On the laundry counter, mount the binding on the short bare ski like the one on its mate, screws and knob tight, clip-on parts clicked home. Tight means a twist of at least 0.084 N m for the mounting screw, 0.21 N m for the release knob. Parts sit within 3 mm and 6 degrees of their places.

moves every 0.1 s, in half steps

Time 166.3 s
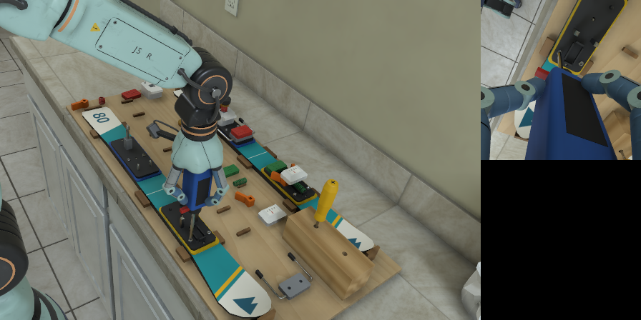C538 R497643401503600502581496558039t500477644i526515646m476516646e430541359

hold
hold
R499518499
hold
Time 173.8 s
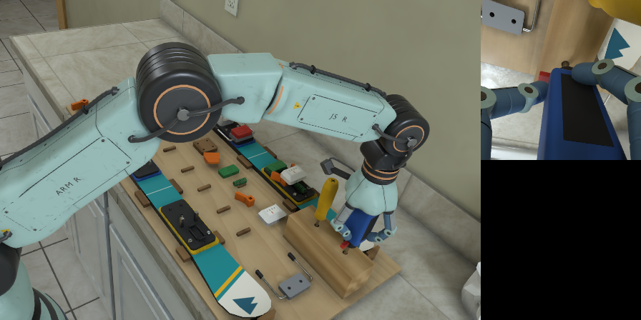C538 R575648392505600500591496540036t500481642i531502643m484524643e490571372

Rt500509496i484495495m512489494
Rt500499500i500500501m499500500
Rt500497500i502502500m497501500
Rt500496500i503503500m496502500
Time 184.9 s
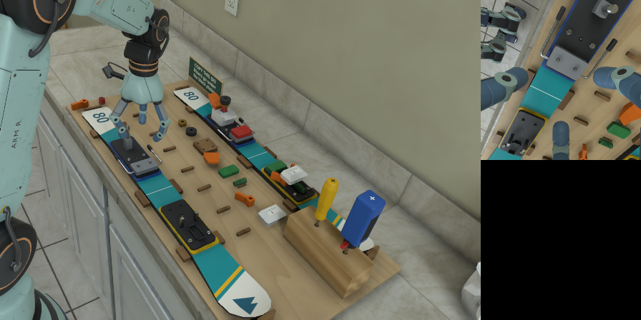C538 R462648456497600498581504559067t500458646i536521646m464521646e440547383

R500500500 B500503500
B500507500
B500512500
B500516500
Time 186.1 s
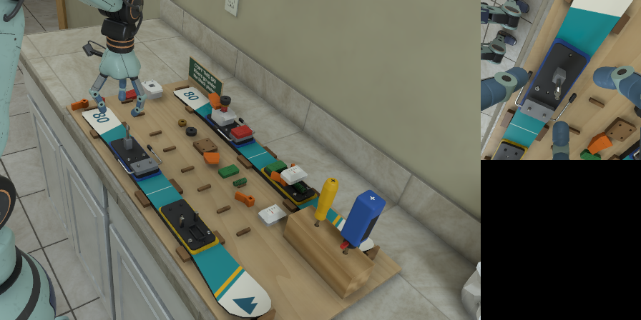C538 R444648481497600498581504559067t500458646i536521646m464521646e423547407

B501537500
B501536500
B500535500
R500500500 B500532500
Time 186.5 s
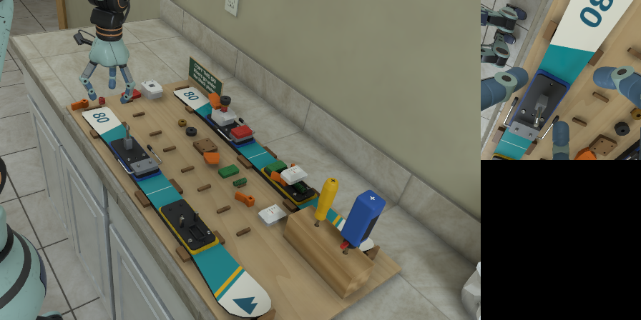C538 R435648493497600498581504559067t500458646i536521646m464521646e414547419

B501530500
B501527500
B500523500
B500519500
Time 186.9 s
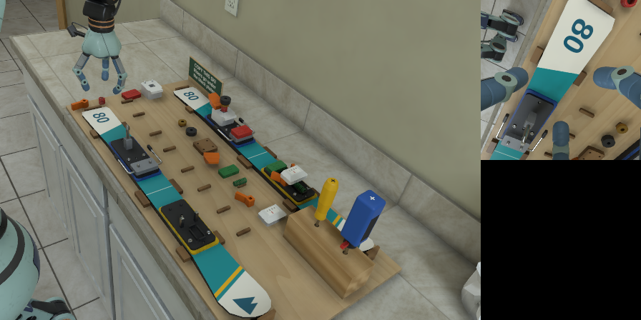C538 R428648503497600498581504559067t500458646i536521646m464521646e407547429

B500515500
B500510500
B500505500
hold
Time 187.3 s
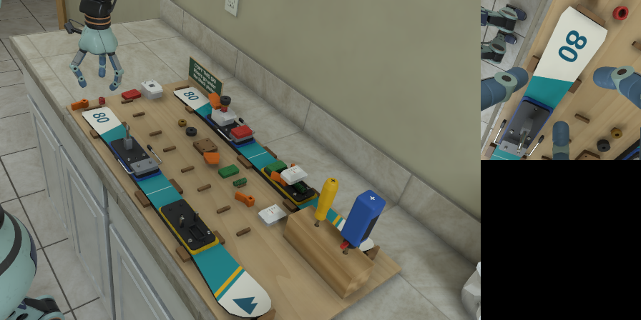C538 R426648506497600498581504559067t500458646i536521646m464521646e404547433

hold
hold
hold
hold
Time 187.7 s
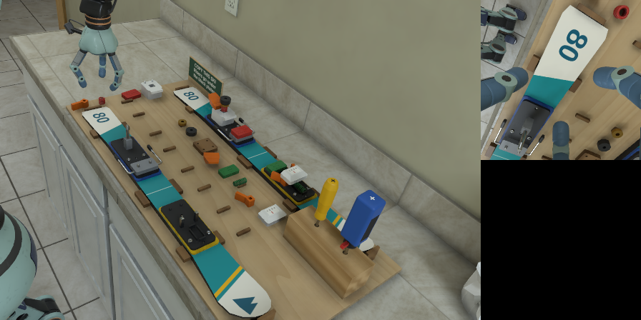C538 R426648506497600498581504559067t500458646i536521646m464521646e404547433

R514500526500498500500m499501500
R529500552500494500500
R544502581501490499500
R555502598503488497500
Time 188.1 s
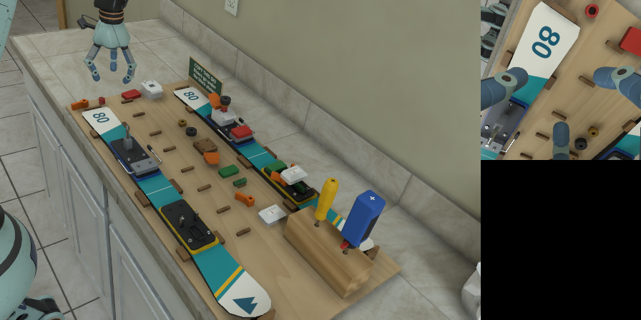C538 R433648519497600498578503563068t500458646i536521646m464521646e408551442

R559506605503484497500
R558512606503482497500
R556524605503482497500
R555536601503482497500
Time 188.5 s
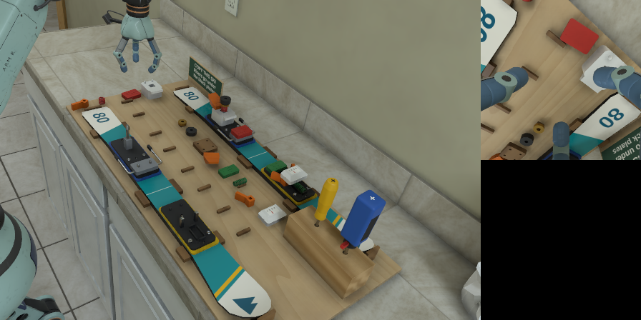C538 R446651541499600498569502572068t500458646i536521646m463521646e415567461

R551556591503484497500
R541570575504486499500
R525568545
R510554518
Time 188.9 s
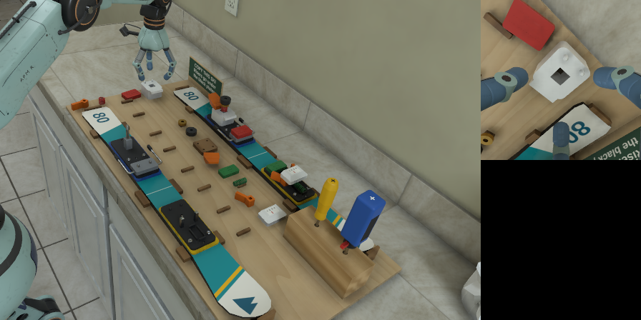C538 R453665555499600499563501578068t500458646i536521646m463521646e421586476

R500528503501498499500
hold
R499500501501500499500
hold
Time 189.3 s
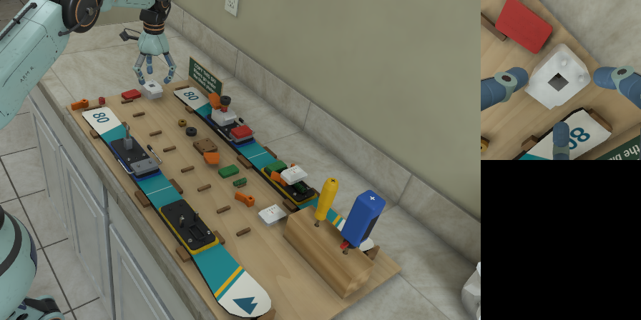C538 R453667555500600500563500578068t500458646i536521646m463521646e421588476

R500500500
R500502500
R500508500
R500516500
R500524500
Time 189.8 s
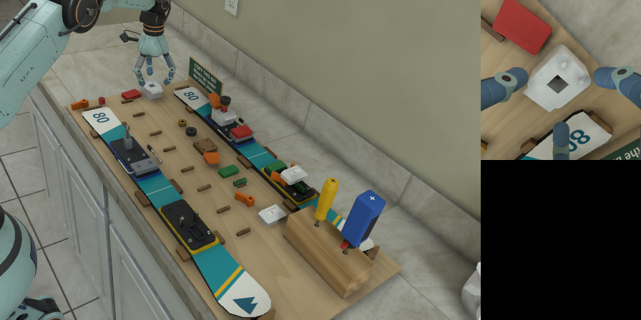C538 R453669555500600500563500578068t500458646i536521646m463521646e421588477

R500526500
R500522500
R501516499
R501510499
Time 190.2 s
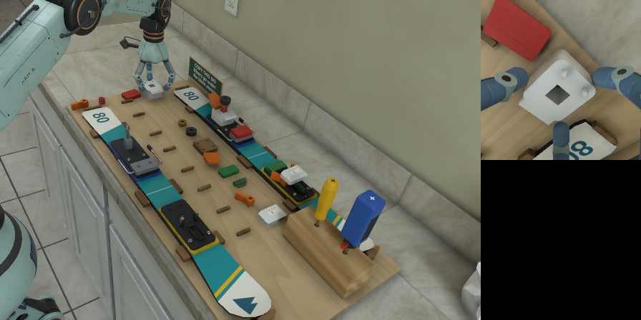C538 R453674555500600500563500578068t500458646i536521646m463521646e422589477

R500506500
hold
R500502500499498499500
Rt500504500i496498500m504497500
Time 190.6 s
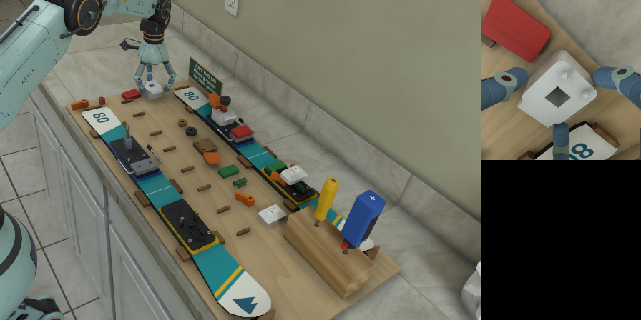C538 R453674555500600500562500578068t500458646i536521646m463521646e422590477

R500500500500500500500
Rt500504500i496498500
Rt500504500i496498500m504498500
Rt500504500i496498500m504498500
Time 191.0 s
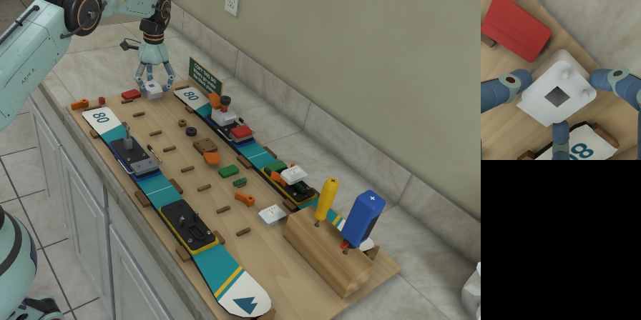C538 R453675555500600500562500578060t500462646i533519647m467519646e422590477

Rt500501500i498499500m502499500
Rt500505499i493495498m506496498
Rt500509497i488492496m512492496
Rt500511497i487491496m513492496
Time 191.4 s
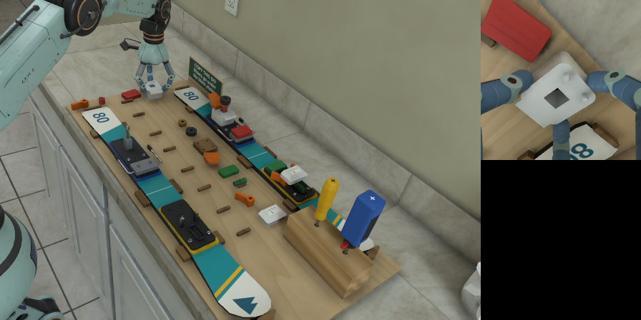C538 R453675555500600500562500578055t500463646i529517646m470518646e422590477

R500496500t500512497i489492496m513491496
R500492500i490493497m511491497
R500484500t500513497
R500480500
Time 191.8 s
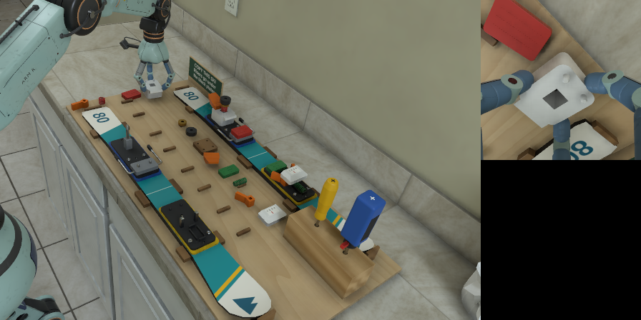C538 R453673555500600500562500578053t500464646i528517646m471518646e422589477

R499478501
R500480500
R500488500t500512497i491491497m510490496
R500496500
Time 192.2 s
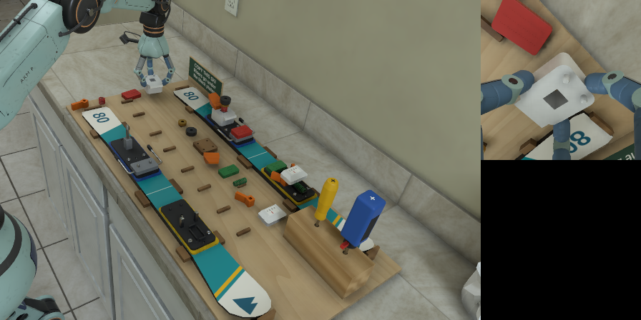C538 R453669555500600500562500578052t500464646i528517646m471518646e421588477

hold
hold
R500474492t500512497i492492497m510489496
R500448480
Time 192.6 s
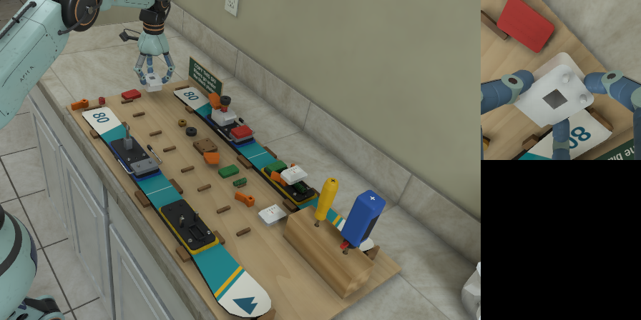C538 R453665554501600500562500578053t500463646i528517646m471517646e421587476

R499430453500498500500
R496426428500496500500
R495434407500496500500
R496446397499496501500
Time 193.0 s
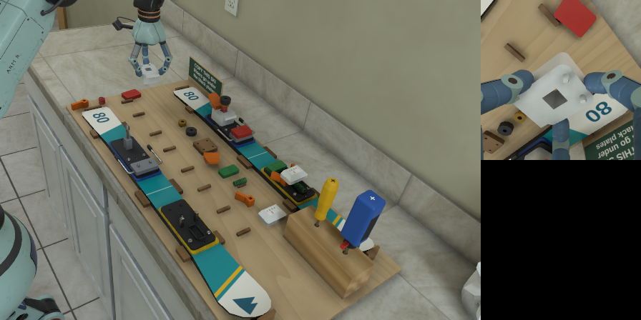C538 R452651537501600500560499580052t500463646i528516646m471517646e418569463

R496458388497494500500
R495470387497494500500i493492497m509489496
R495478384499494501500
R496484385499496501500
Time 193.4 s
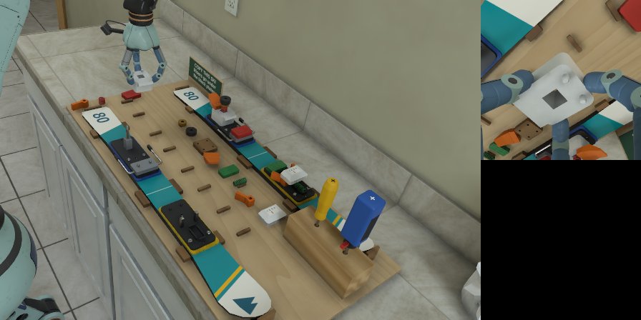C538 R451645512500600500556499583052t500463646i528516646m470517646e414554443

R496490383497496500500
R495498384497494500500
R495510387
R496524391499496501500
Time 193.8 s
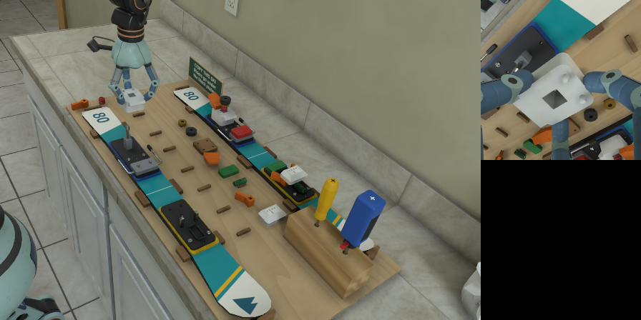C538 R450646487501600500554500584052t500463646i528515646m470517646e407545425

R498542415
R497556443
R499554473i494493498m509488496
R500548492497500500500
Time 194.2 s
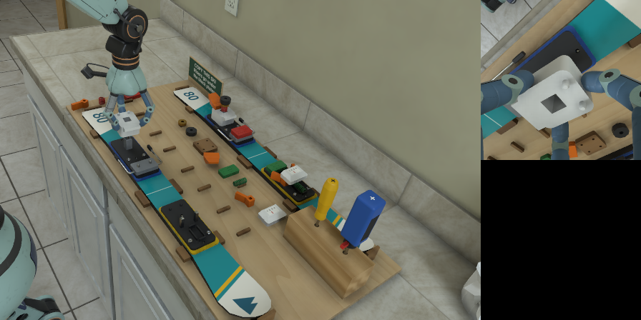C538 R450657476500600500553500585052t500464646i528513645m470516646e406544421

R501526501i495496499m509487496
R500508500
hold
hold
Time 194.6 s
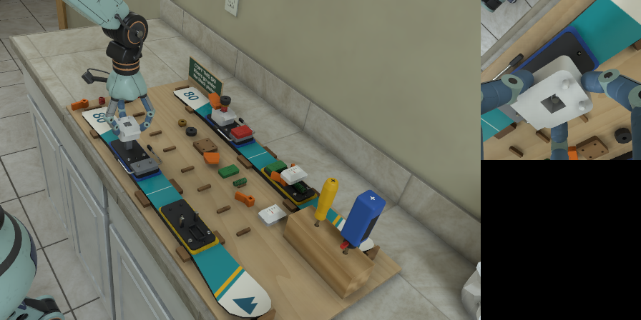C538 R450659476500600499553501585052t500463646i527513646m469516646e407545423

R499506501496492496500
R497514503493484493500
R497514503496488496500
R500510500
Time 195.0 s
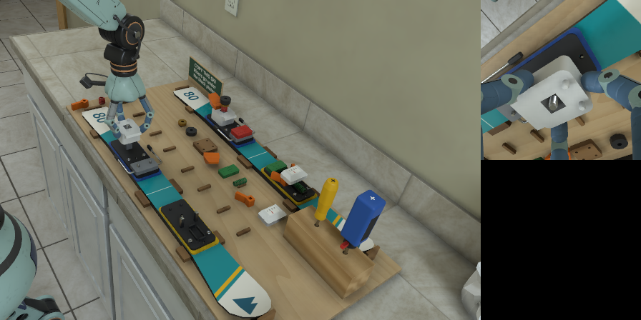C538 R449662477503600496546502589052t500463646i527514646m469516646e407545425

R501512499
R500516500
R500520500
R500522500i495497498m511488495
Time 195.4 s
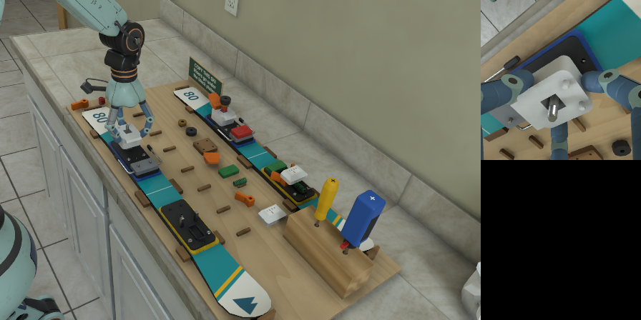C538 R449666477503600496546502589052t500463646i527514646m469516646e409546426

R500520500
R499518499
R500516500
R500514500
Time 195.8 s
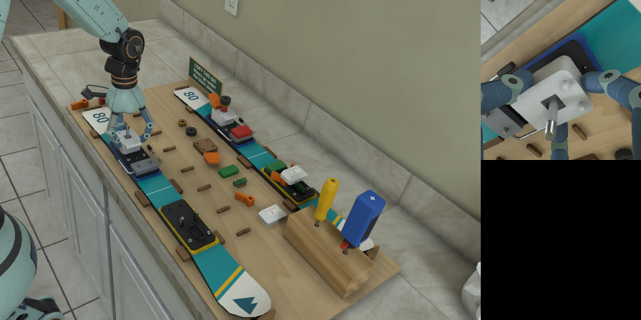C538 R449670477503600496546502589052t500463646i527514646m469516646e411547429

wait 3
Rt500509497i497498499m508492497
Rt500503499i499499499m503497499
Rt500499500i501501500m499500500
Rt500497500i503502500m497501500
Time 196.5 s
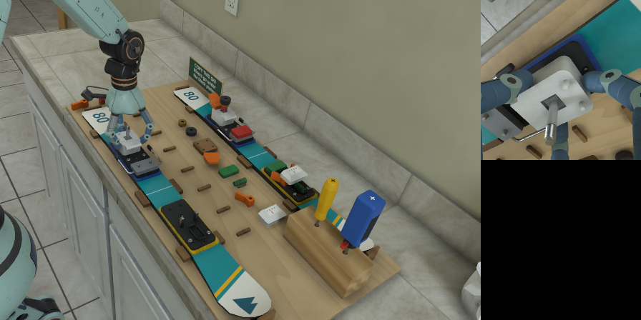C538 R449670477504600496546502589054t500462646i528515646m468517646e411547429

Rt500497500m497501500
hold
R500496500
R500476500t500501500i504503500m500501500
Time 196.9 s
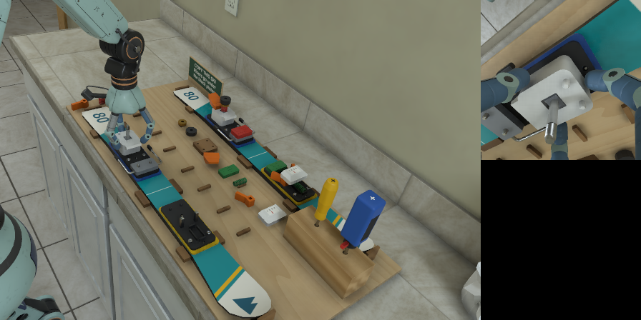C538 R449669477503600496546502589059t500460646i530516646m466518646e411547429

R506452500500496500500t500501500m500502500
R531446500500484500500
R561454502500468503500t500505500i497500500m504499500
R590474503500448503500
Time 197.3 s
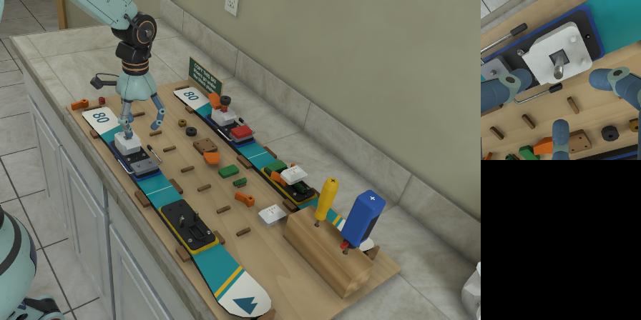C538 R458659477503600497530502595059t500463646i532518646m468519646e410546425

R610490503500434503500
R615500502500426503500t500503500i496498500m504498500
R615502502500422503500t500499500i501500500m500500501
R612508502501422501500t500504499i496497499m505497499
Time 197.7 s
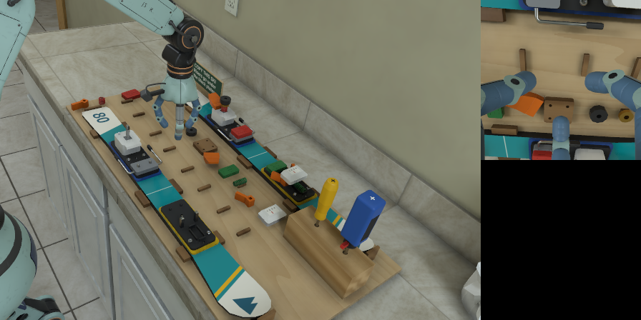C538 R483658478501600498474502597052t500465646i529517646m471517646e422552431

R612516502501424501500t500500501i501500500m499500500
R606534502503434500500i501500501
R589550502503446500500t500498500i502501501
R555556502501464499500t500499500
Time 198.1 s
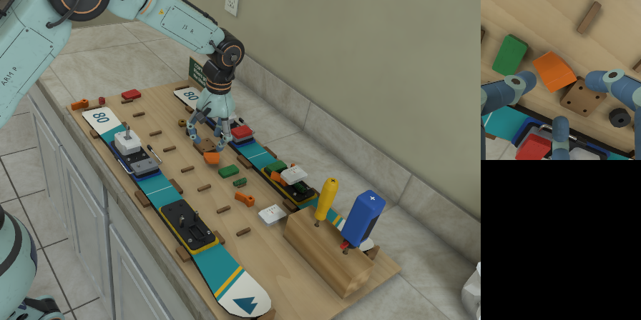C538 R504666478499600500434500576052t500466647i530517646m470517646e438563436

R521548501500484497500
R501528501500496497500
R497510500
R500502500500500500500
